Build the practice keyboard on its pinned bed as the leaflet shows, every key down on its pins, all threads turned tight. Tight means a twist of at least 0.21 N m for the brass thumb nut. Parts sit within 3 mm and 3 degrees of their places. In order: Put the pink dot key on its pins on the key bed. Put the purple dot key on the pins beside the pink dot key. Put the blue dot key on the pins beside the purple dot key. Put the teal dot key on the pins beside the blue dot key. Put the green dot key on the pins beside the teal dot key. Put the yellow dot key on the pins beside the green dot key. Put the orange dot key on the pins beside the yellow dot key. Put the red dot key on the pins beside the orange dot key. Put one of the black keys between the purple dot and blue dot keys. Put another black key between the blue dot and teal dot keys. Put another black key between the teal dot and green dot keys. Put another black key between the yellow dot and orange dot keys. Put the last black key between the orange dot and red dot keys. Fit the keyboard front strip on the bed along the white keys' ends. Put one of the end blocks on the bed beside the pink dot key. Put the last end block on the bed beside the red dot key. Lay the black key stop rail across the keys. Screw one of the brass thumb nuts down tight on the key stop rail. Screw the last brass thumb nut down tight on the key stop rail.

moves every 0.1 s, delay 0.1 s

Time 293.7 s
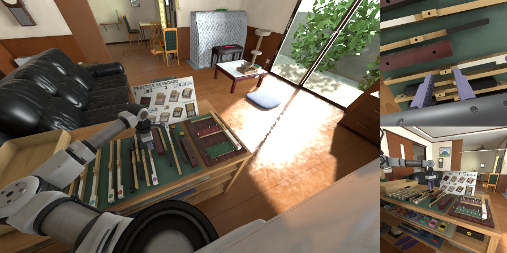C546 R443646352500600500536500407037e406585268

R496510498
hold
hold
hold
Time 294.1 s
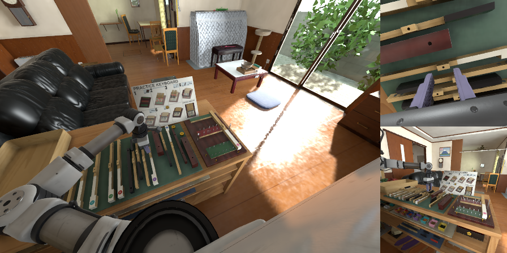C546 R442649351500600500536500407037e406586268

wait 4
R501507501
R501515501499499500500
R501522501
R501522501500499500500
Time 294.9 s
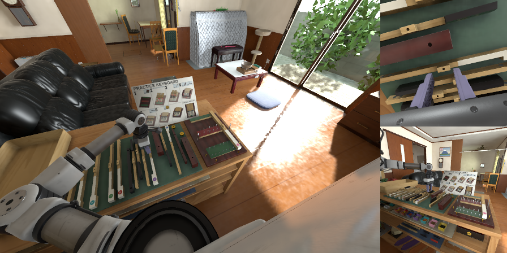C546 R443652352500600500537500407037e407588269

R501518500
R500513500
R499507500
R500503500
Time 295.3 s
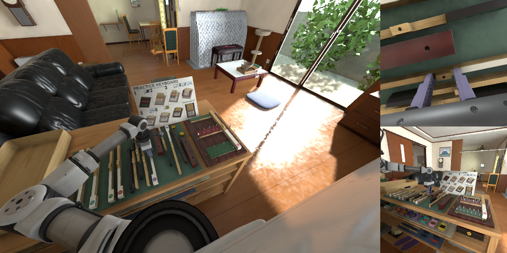C546 R443659352500600500537500407037e407591269

hold
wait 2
R500500500500500500462
hold
hold
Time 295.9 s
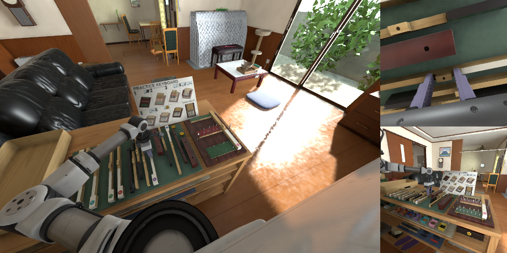C546 R443660352500600500537500407028e407591269

hold
hold
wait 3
R500488500
R501476500
